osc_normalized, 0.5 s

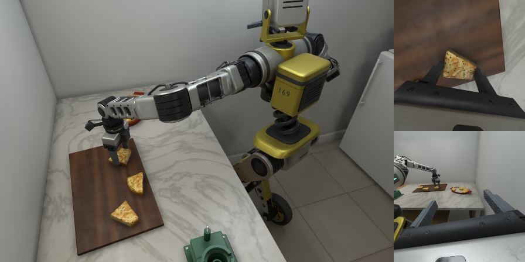R 314 -199 289, 31 95 -7, 94 -30 17, 110. L 245 583 39, 0 0 -100, 61 -79 0, 71. Base. Camera -505 843 760, 59 -50 -64, -64 -77 0

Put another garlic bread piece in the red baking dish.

[0.000, 0.000, 0.000, 0.000, 0.000, 0.000, -1.00, 0.001, -0.002, 0.070, 0.000, 0.000, 0.000, -0.29, 0.000, 0.000, 0.000]
